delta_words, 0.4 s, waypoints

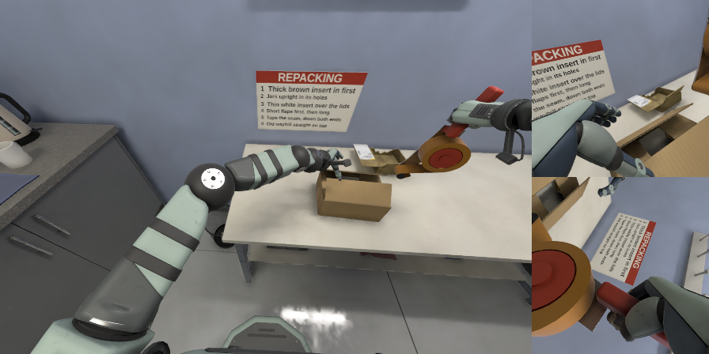R 551 261 465, 54 57 62, -73 -5 68, 0, tips 14 34 102, 14 44 103, 4 27 90, -7 21 81. L 266 440 472, 64 77 1, -22 19 -96, 81, tips 13 9 104, 18 -88 105, 3 -87 105, -11 -88 102. Base. Head 2 46. Camera 647, 0 72 69, 100 0 0

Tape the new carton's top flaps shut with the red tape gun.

R right 18 down 20 near 6 tipnear 1 ccw 11 tipright 8t501517493i502488495m500494494r500496495 L left 1 tipaway 0t500500500i500500500m500500500r500500500 B500500500 E500500
